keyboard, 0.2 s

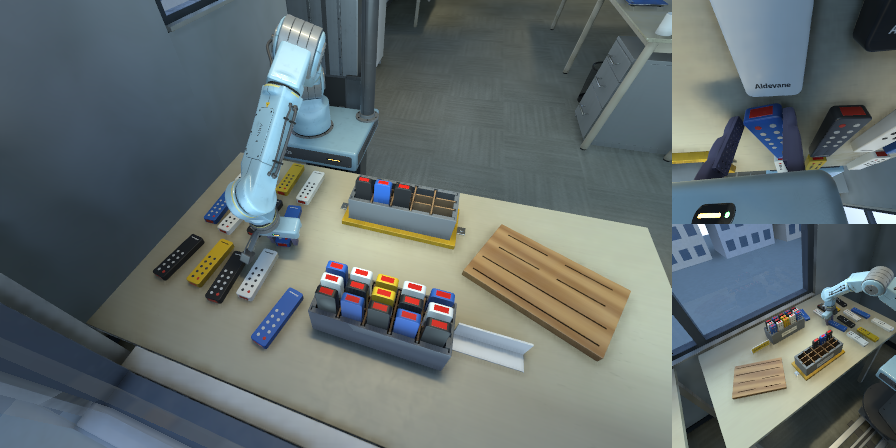R -187 606 487, 3 98 20, -99 0 16, 47. Base. Camera 624, -4 75 66, 100 5 0

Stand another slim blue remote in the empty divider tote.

> x40
